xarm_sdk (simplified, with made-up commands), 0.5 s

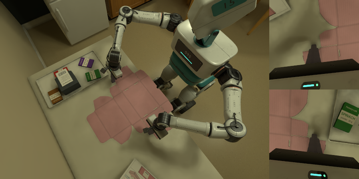R 551 -215 794, 17 1 -98, 0 -100 -1, 0. L 544 221 794, 18 0 -98, 0 -100 0, 0. Base. Camera 709 265 1808, -22 -31 -92, -83 56 1
right.set_servo_cartesian([551.4, -214.9, 794.0, -179.6, -10.1, -0.2])
right.set_gripper_position(0)
left.set_servo_cartesian([543.9, 220.7, 794.0, 179.9, -10.3, 0.0])
left.set_gripper_position(0)
base.move(0.0, 0.0, 0.0)

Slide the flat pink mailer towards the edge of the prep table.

right.set_servo_cartesian([551.2, -214.8, 793.6, -179.6, -10.1, -0.2])
right.set_gripper_position(2)
left.set_servo_cartesian([543.5, 220.7, 793.0, 179.9, -10.3, 0.1])
base.move(-40.9, 0.0, 0.0)
